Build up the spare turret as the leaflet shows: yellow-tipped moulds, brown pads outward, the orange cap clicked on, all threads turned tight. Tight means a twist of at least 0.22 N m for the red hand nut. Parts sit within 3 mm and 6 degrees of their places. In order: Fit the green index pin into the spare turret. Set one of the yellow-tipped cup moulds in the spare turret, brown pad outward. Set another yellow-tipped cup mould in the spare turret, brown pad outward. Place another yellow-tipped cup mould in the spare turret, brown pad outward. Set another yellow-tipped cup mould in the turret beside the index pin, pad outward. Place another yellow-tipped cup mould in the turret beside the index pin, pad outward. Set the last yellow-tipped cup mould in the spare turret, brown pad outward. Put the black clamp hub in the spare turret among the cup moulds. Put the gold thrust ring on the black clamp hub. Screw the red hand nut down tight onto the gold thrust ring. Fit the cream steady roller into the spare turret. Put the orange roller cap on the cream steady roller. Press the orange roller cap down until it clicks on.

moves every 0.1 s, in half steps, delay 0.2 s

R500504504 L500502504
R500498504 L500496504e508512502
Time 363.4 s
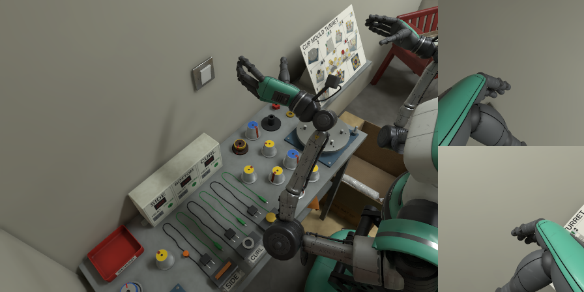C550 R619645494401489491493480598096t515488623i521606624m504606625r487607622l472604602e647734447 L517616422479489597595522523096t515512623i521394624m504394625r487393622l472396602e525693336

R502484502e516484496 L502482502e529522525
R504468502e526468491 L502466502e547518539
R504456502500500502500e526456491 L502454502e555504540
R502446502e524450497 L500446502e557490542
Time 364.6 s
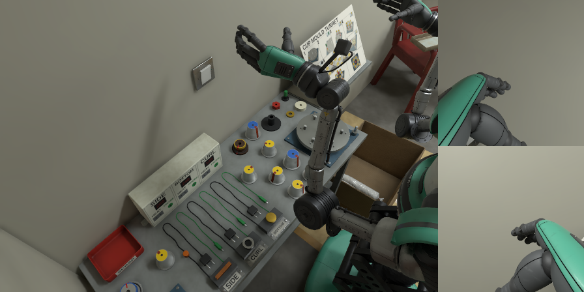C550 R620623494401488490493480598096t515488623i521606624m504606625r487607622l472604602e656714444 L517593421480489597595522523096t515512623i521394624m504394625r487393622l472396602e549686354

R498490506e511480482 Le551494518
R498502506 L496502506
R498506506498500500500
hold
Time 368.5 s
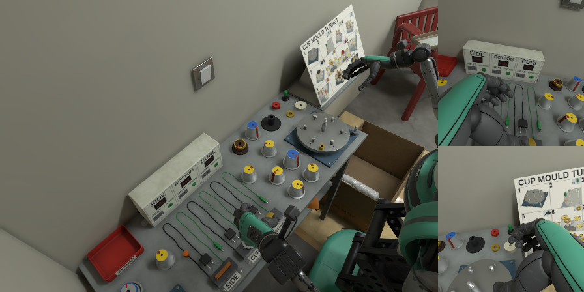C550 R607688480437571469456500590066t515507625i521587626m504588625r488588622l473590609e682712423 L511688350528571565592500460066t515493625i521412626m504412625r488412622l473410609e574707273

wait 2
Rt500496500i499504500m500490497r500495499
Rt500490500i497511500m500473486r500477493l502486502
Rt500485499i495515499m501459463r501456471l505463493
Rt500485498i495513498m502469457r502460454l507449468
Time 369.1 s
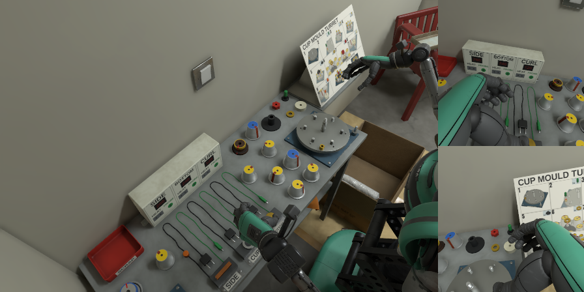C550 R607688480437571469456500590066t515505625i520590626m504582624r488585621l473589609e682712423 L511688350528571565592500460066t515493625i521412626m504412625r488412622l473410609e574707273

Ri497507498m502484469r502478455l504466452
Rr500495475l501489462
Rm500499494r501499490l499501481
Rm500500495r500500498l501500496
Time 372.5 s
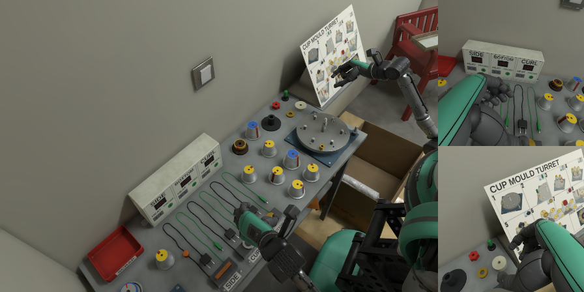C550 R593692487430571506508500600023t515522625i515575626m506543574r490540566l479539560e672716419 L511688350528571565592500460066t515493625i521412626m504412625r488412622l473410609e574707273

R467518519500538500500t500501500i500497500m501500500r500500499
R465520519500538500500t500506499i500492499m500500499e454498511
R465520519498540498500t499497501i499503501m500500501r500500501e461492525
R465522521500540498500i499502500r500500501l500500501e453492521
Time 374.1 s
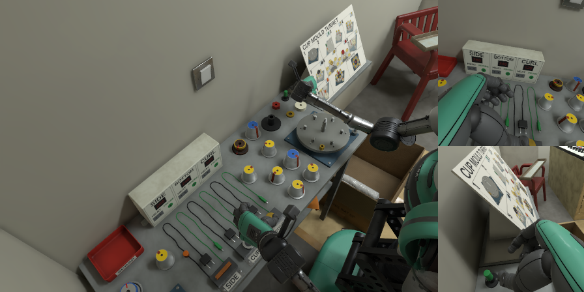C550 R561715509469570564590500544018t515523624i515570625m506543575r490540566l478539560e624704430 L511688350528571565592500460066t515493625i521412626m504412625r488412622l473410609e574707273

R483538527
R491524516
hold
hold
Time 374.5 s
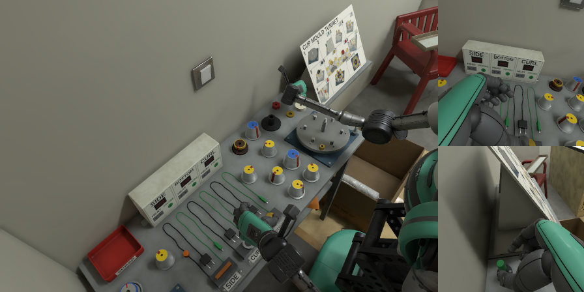C550 R555726516469571564590500543018t515523624i515570625m506543575r490540566l478539560e618698432 L511688350528571565592500460066t515493625i521412626m504412625r488412622l473410609e574707273

hold
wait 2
R498506504
hold
hold
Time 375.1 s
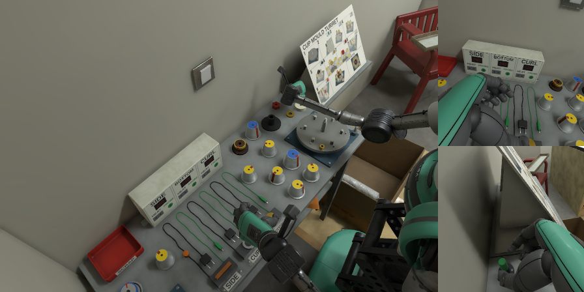C550 R554727517469571563590500544018t515523624i515570625m506543575r490540566l478539560e618697433 L511688350528571565592500460066t515493625i521412626m504412625r488412622l473410609e574707273

hold
R498508508
R498514514
R499520522
R497526526
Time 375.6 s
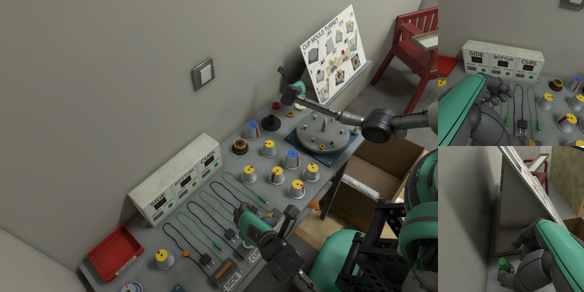C550 R554727517469571563590500544018t515523624i515570625m506543575r490540566l478539560e618697433 L511688350528571565592500460066t515493625i521412626m504412625r488412622l473410609e574707273

R497532526502500500500
R497534520
R496528512
R498522506
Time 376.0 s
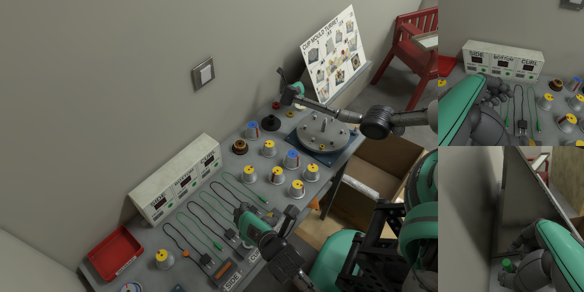C550 R554732521469571564590500544018t515523624i515570625m506543575r490540566l478539560e616694435 L511688350528571565592500460066t515493625i521412626m504412625r488412622l473410609e574707273

R498514504
hold
hold
R496508504t500503500i500497500
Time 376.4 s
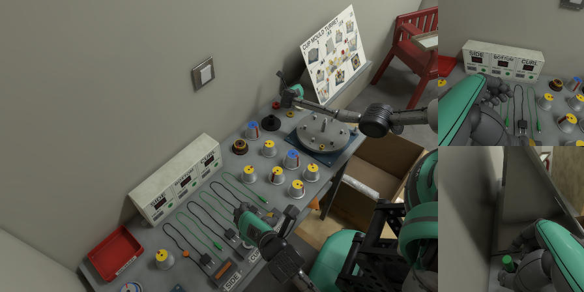C550 R554736522469570564590500544018t515523624i515570625m506543575r490540566l478539560e615693435 L511688350528571565592500460066t515493625i521412626m504412625r488412622l473410609e574707273

R496510506498500498500t501504499i501496499m500500499r500500499l501500499
R496510504t500502500i500498500l501500500
R496506504t500504500i500496500
hold
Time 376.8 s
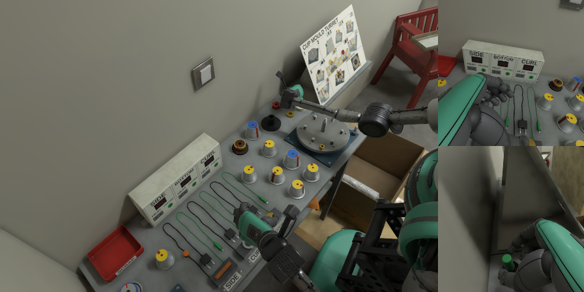C550 R554736523469571563590500544014t515526624i516567625m506543574r490540566l479539560e615693435 L511688350528571565592500460066t515493625i521412626m504412625r488412622l473410609e574707273

Rt500504500i500496500
Rt500504500i500496500
Rt500504500i500496500
Rt500504500i500495500
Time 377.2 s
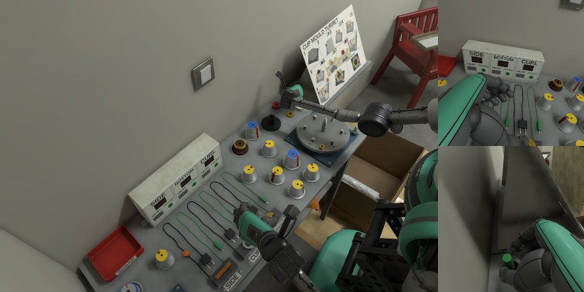C550 R554737522469571563590500544009t515530624i515564625m506543574r490540566l479539560e614692436 L511688350528571565592500460066t515493625i521412626m504412625r488412622l473410609e574707273

Rt500504500i501495500
Rt500501499i500498499
Rt500507497i501493497m500500499r500500499l500500498
Rt501513495i502487495m500500497r500500497
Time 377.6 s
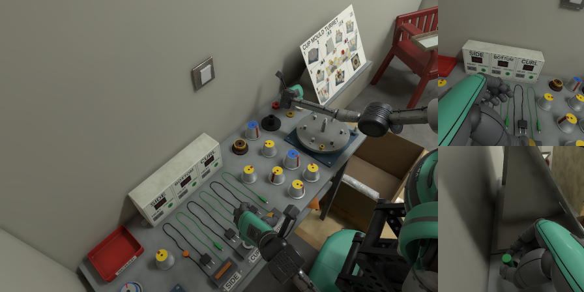C550 R554737522469571563590500544004t515532625i516560626m506543574r490540566l479539560e614692436 L511688350528571565592500460066t515493625i521412626m504412625r488412622l473410609e574707273

Rt501515495i502486495l501500497
Rm500500497r500500497
Rm500500497r500500497l501500497
Rt502514496m500500497r500500497
Rm500500497r500500497l500500498
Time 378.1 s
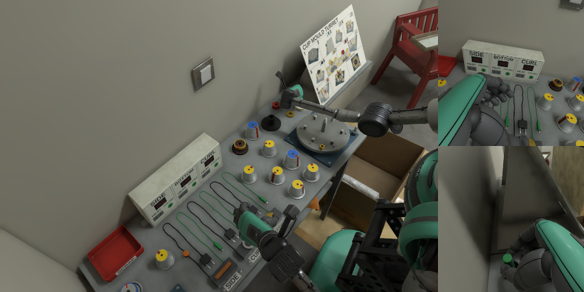C550 R554737522469571563590500544003t515534623i516559625m506544571r490540563l479539557e614692435 L511688350528571565592500460066t515493625i521412626m504412625r488412622l473410609e574707273

Rm500500497r500500497l500500498
hold
Rm500500497r500501498l500501498
hold
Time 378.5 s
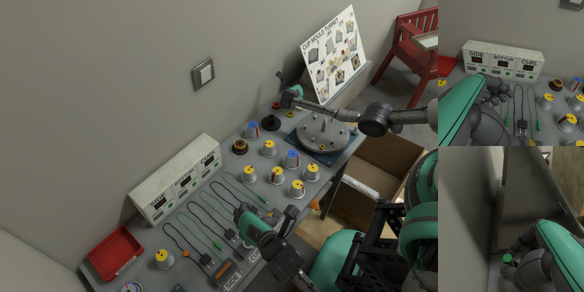C550 R554737522469571563590500544003t515534624i516559625m507544567r490540559l479539554e614692436 L511688350528571565592500460066t515493625i521412626m504412625r488412622l473410609e574707273

R498502504
R498492504m500501498r499501499l500501499
R498478504
R498464504
R500452502r500502499l500501499
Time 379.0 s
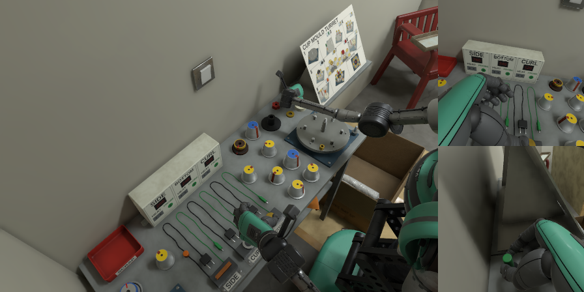C550 R554735522469571563590500544003t515534624i516559625m507545564r490541557l479541552e615693435 L511688350528571565592500460066t515493625i521412626m504412625r488412622l473410609e574707273

R502436500
R506420496
R510406490
R514400486e510508502
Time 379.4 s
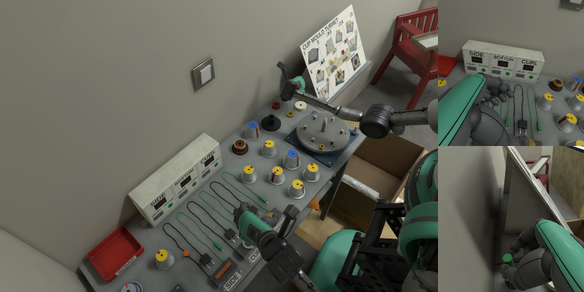C550 R555723522469571563590500544003t515534624i516559625m507545563r490543556l478542551e616694435 L511688350528571565592500460066t515493625i521412626m504412625r488412622l473410609e574707273

R519402479
R523410473
R529432467
R533458463
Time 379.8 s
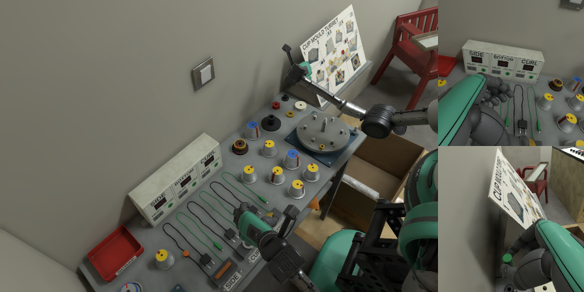C550 R558701517469571563590500544003t515534624i516559625m507545563r490543556l478542551e618695436 L511688350528571565592500460066t515493625i521412626m504412625r488412622l473410609e574707273

R535500461
R535536459
R531560463
R527566471
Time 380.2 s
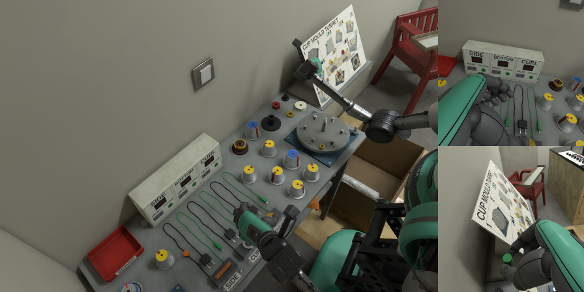C550 R566695509469571563590500544003t515534624i516559625m507545563r490543556l478542551e622700434 L511688350528571565592500460066t515493625i521412626m504412625r488412622l473410609e574707273

R519554479e533528477
R513534484
R508516494
R502508500
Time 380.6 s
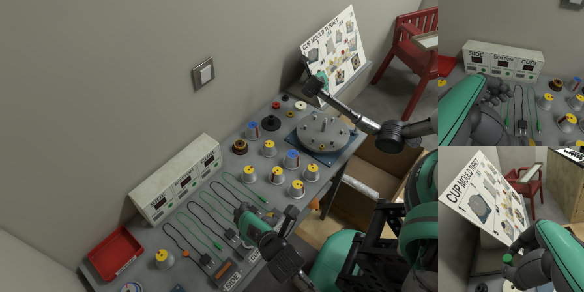C550 R571706502469571564590500544003t515534624i516559625m507545563r490543556l478542551e631708428 L511688350528571565592500460066t515493625i521412626m504412625r488412622l473410609e574707273

hold
hold
B499500496
B498500484
B495501467
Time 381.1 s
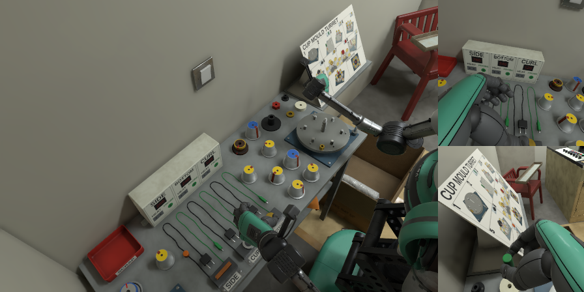C550 R572707501470571564590499544003t515534624i516559625m507545563r490543556l478542551e632709428 L511688350528571565592500460066t515493625i521412626m504412625r488412622l473410609e574707273

B493502450
B490502439
B490502433
B490502433
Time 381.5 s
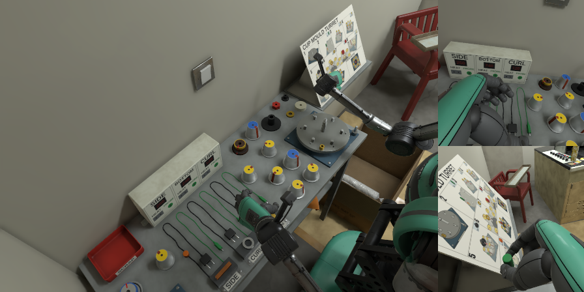C550 R590707506477571566594499533003t515534624i516559625m507545563r490543556l478542551e640709426 L513688362535571561587500450066t515493625i521412626m504412625r488412622l473410609e569707277

B491502437
B492501448
B494501462
B497500480
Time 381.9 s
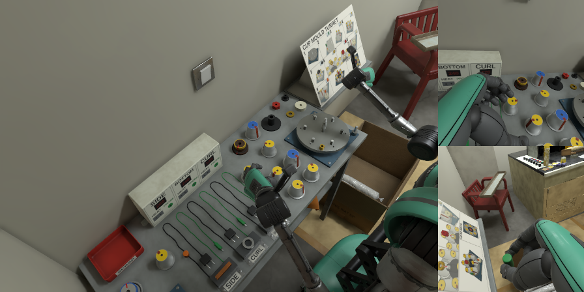C550 R623707508490571570599500515003t515534624i516559625m507545563r490543556l478542551e658709420 L521688381546571553576500435066t515493625i521412626m504412625r488412622l473410609e559707287

hold
hold
hold
hold
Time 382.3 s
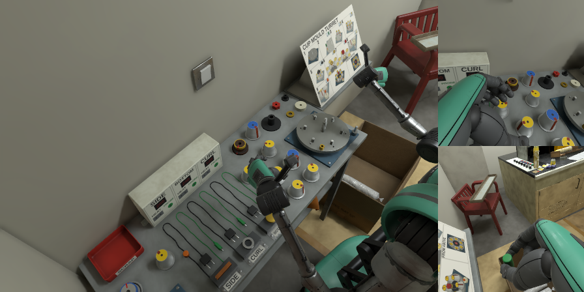C550 R633706507493571570599500510003t515534624i516559625m507545563r490543556l478542551e664709417 L523688386549571551572500431066t515493625i521412626m504412625r488412622l473410609e556707292

hold
R502490502
R500478502
R498476502500496500500
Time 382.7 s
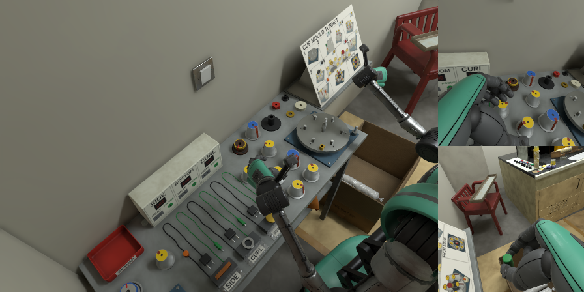C550 R632706508493571570599499510003t515534624i516559625m507545563r490543556l478542551e664709418 L523688386549571551572500431066t515493625i521412626m504412625r488412622l473410609e556707292

R494482496500492500500
R487492482500486500500
R477498469500480500500
R465504455500472500500
